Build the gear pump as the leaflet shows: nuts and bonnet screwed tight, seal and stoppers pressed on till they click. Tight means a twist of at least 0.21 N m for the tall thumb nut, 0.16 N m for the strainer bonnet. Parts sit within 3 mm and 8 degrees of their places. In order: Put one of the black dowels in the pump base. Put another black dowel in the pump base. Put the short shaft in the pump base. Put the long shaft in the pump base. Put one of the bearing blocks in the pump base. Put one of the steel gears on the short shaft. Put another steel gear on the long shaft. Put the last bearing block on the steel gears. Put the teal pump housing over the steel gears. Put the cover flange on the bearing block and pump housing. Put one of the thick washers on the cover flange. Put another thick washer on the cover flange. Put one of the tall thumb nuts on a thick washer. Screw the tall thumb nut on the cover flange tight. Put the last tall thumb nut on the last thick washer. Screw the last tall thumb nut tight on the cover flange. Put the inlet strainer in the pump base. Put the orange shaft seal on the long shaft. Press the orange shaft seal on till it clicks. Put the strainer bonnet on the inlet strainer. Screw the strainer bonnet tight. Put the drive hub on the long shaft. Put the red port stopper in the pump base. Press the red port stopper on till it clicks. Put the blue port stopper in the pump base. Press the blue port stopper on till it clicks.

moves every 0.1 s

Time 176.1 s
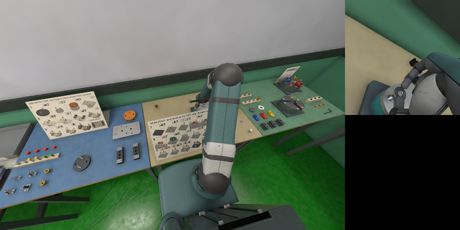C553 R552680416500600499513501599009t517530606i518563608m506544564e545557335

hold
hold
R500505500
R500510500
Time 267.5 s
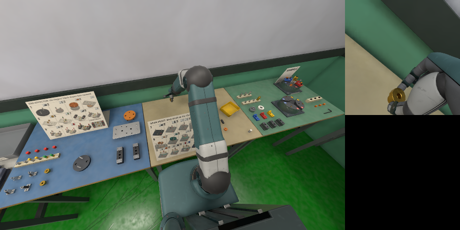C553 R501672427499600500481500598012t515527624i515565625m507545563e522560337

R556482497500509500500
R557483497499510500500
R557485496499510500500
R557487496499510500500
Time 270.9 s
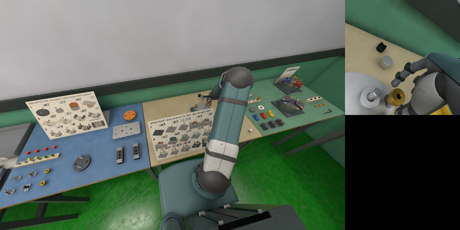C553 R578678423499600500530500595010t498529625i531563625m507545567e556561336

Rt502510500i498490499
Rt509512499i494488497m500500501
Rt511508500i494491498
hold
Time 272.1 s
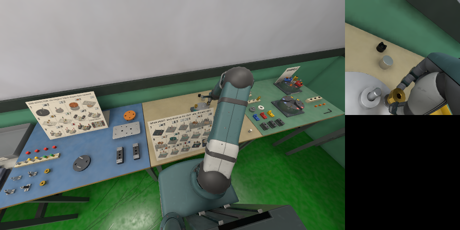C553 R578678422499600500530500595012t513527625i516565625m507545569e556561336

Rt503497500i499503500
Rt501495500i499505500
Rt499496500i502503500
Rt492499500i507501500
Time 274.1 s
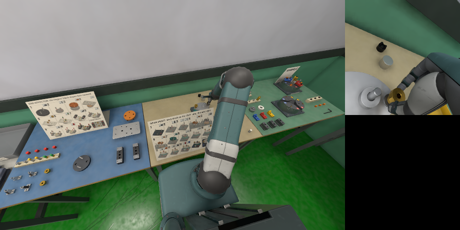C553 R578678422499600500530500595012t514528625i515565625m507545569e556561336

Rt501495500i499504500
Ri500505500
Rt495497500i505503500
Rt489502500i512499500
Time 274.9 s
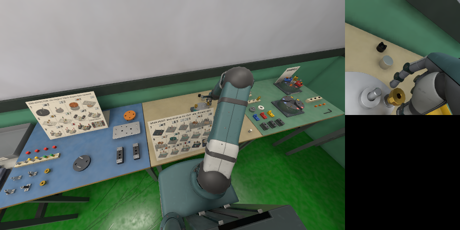C553 R578678422499600500530500595005t498532624i531560625m507545569e556560336

Rt509512499i493488497
Rt510507500i494491498
Rt510506500i495493498
Ri495493497
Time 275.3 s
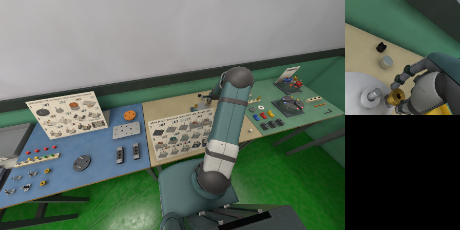C552 R578678423499600500530500595003t502533625i528559625m507545569e556560336

Rt510506499i494493497
Rt511507498i493493496
Rt512508497i493492496
Rt512509497i494491496
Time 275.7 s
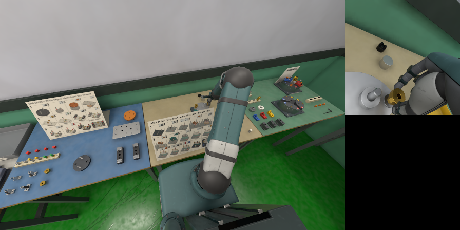C553 R578678422499600500530500595010t508529625i521563625m507545569e556560336

Rt511510497i495490497
Rt510511497
Rt504499500i497501500
Rt502497500i499503500
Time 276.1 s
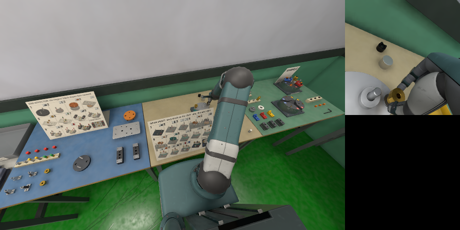C553 R578678422499600500530500595013t514527625i515566625m507545569e556560336

Rt501495500i500505500
R500500500t498497500i503503500
Rt491499500i509500500
Rt485504500i513496500
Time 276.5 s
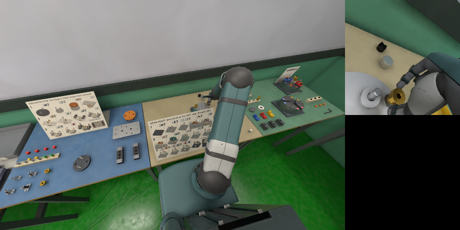C553 R578678422499600500530500595018t509523625i522568626m507545569e556560336

Rt485508500i513493500
Rt492509499i508492499
Rt501510499i500490498
Rt508512499i494488497
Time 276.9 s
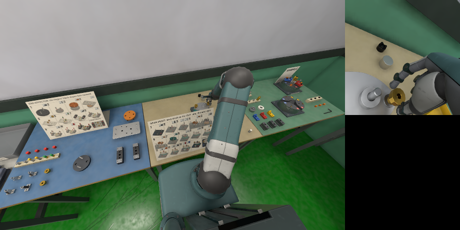C553 R578678422499600500530500595003t500534624i530558624m507545569e556561336

Rt509511499i493489497
Rt510507500i495492498
Rt510506499i495493497
Rt510506499i494493497
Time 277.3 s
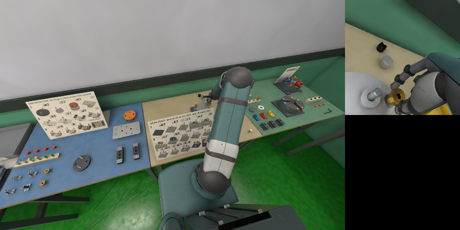C552 R578678423499600500530500595004t503532625i528559625m507545569e556560336

Rt511507498i493493497
Rt512508498i493492497
Rt512509497i494492496
Rt512511497i495491496
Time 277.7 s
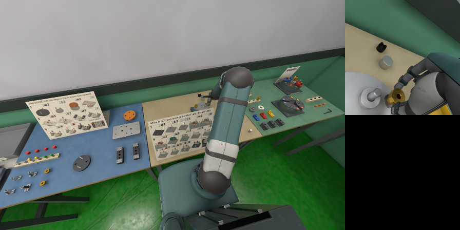C553 R578678423499600500530500595011t509528625i520563625m507545569e556561336

Ri496490497
Rt508512497
Rt503498500i498502500
Rt501495500i499505500
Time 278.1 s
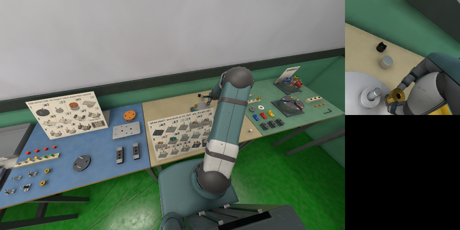C553 R578678422499600500530500595014t514526625i516566625m507545569e556561336

Rt499495500i500505500
Rt494498500i506502500
Rt488502500i512497500
Rt485507500i515493500
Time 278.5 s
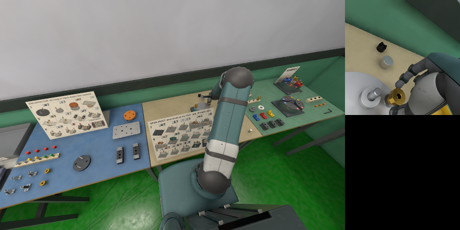C553 R578678422499600500530500595017t506524625i525567626m507545569e556561336

Rt489508499i511492499
Rt497510499i503492499
Rt505511499i495490498
Rt509512499i493488497
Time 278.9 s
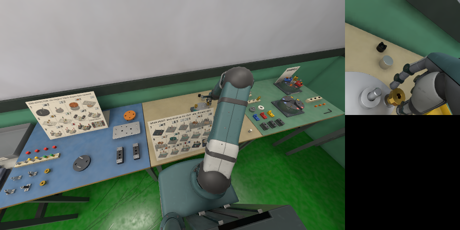C552 R578678422499600500530500595003t500533625i529558625m507545569e556561336

Rt510507500i494492498
Rt510507500
Rt511507499i495493497
Rt511507498i494492496
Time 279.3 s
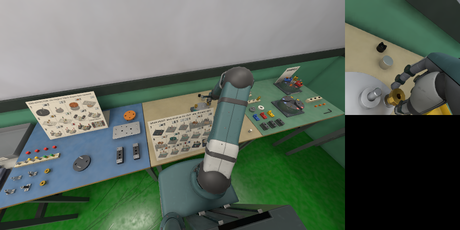C552 R578678423499600500530500595006t503531625i527560625m507545569e556560336

Rt511508497i493492496
Rt512509497i493492496
Rt512510497i494491496
Ri495490497
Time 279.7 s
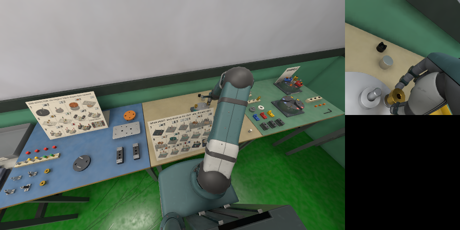C553 R578678423499600500530500595011t511528625i519564625m507545569e556561336

Rt509512497
Rt503499500i497501500
Rt501496500i499504500
R500500500t500495500i500505500
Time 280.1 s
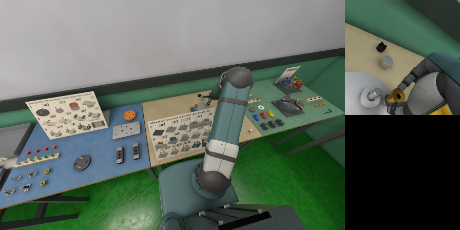C553 R578678422499600500530500595016t515525625i515567625m507545569e556561336

Rt496497500i504503500
Rt490501500i510499500
Rt485505500i514495500
Rt486508500i513492500
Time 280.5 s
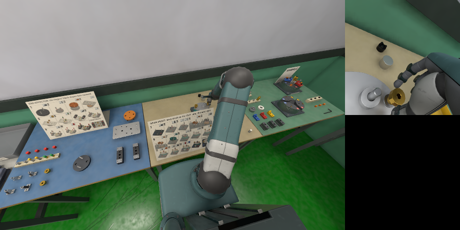C553 R578678423499600500530500595015t502526625i527566626m507545569e556561336

Rt493509499i506492499
Rt503511499i499490498
Rt509512499i494488497
Rt511508500i494491498
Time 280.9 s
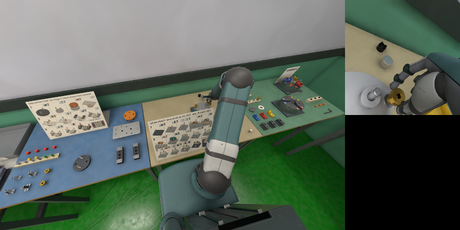C552 R578678422499600500530500595002t500534624i530558625m507545569e556561336

hold
Rt510506499i494493497
Rt511507499i494493497
Rt512507498i493493496
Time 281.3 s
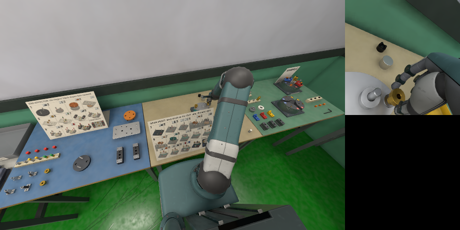C553 R578678423499600500530500595007t503531625i526561625m507545569e556561336

Rt512509497i493492496
Rt512510497i493491496
Rt511511497
Rt510512497i496490497
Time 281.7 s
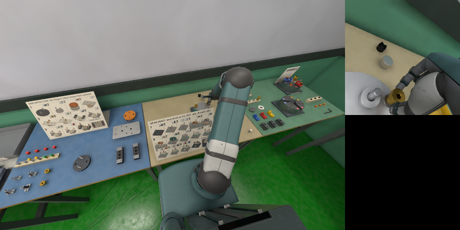C553 R578678423499600500530500595012t512528625i518564625m507545569e556561336

Rt504500500i496501500
Rt503497499i498503500
Rt501495500i500505500
Rt499497500i503503500
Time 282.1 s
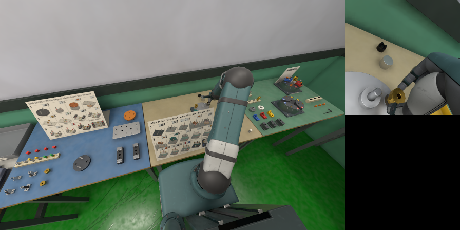C553 R578678423499600500530500595017t515524625i515568625m507545569e556561336

Rt492499500i507501500
Rt486504500i512497500
Rt485507500i514493500
Rt490508500i509492500
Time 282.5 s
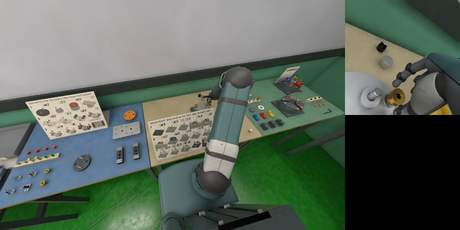C553 R578678423499600500530500595012t500527625i530564626m507545569e556561336

Rt499510500i502491499
Rt507512499i495489497
Rt510512499i493488497
Rt510507499i494492497
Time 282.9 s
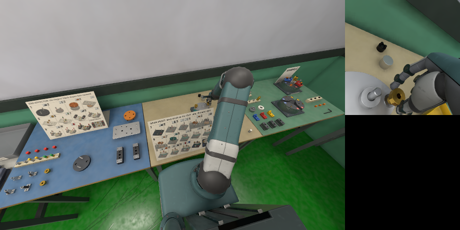C553 R578678422499600500530500595003t500534625i529559625m507545569e556561336

R500500500t511506499
Ri495493497
Rt511507499i494493497
Rt512508498i493492497
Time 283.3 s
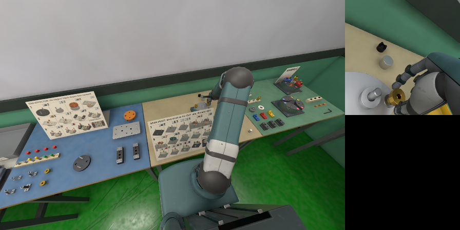C553 R578678423499600500530500595008t504530625i525561625m507545569e556561336

Rt512509497i493492496
Rt512510496i494491496
Rt511512497
Ri498489497
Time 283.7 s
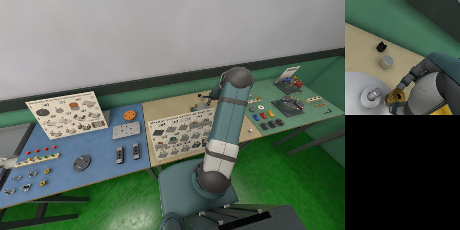C553 R578678422499600500530500595012t513527625i517564625m507545569e556561336

Rt503499500i498502500
Rt501496500i498505500
Rt500495500i500505500
Rt495497500i505502500
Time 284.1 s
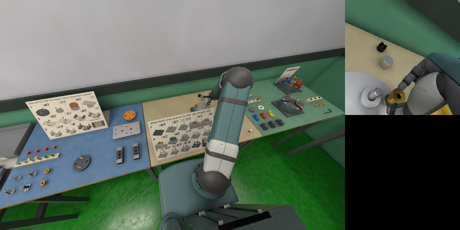C553 R578678422499600500530500595018t514524625i516569625m507545569e556561336

Rt489501500i511498500
Rt485506500i514494500
Rt487508500i512493500
Rt495509499i505492499
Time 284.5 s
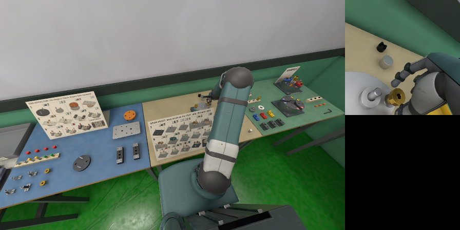C553 R578678422499600500530500595010t498528625i531563625m507545569e556561336

Rt504511499i497490498
Rt509513499i493488497
Rt511507500
Ri495492498
